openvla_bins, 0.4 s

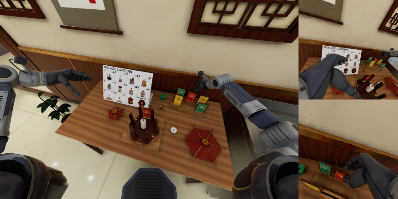R 348 -73 765, -28 51 81, 44 -68 58, 18, tips 15 30 124, 24 64 125, 6 63 125, -10 40 66, -22 39 59. L -319 -72 512, 78 48 40, -15 76 -63, 96, tips 15 12 123, 21 -106 124, 4 -106 125, -13 -107 122, -28 -104 102. Base. Camera 739, 0 -64 -77

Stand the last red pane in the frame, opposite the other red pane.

131 132 135 129 128 129 49 128 128 128 128 128 128 128 128 128 128 128 128 128 128 128 128 128 128 128 128 128 255 128 128 128 128 128 128 128 128 128 128 128 128 128 128 128 128 128 128
